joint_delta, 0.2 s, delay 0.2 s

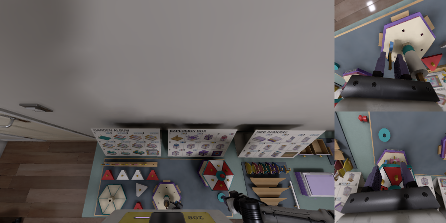R joints -2 74 -91 129 -4 -55 78, 22 -337 214, 0 0 -100, -25 97 0, 48. L joints -23 9 -75 94 -20 -80 48, -47 -46 122, 0 0 -100, 50 87 0, 24. Torso joints 702. Base. Head 0 69. Camera 216 0 995, 36 0 -93, 0 -100 0

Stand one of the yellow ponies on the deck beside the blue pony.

R500501500501500500500500 L490506498618494397463500 B500500500
